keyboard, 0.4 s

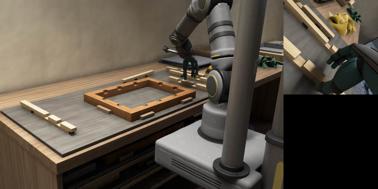R 224 353 1305, 0 100 0, 72 0 69, 43, tips 13 11 105, 18 67 105, 3 67 105. Base. Camera 415, 1 32 95, 100 -2 0

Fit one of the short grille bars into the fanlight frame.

> d1 f24 x16 thumb 0 5 0 index 0 -5 0 middle 0 -6 0
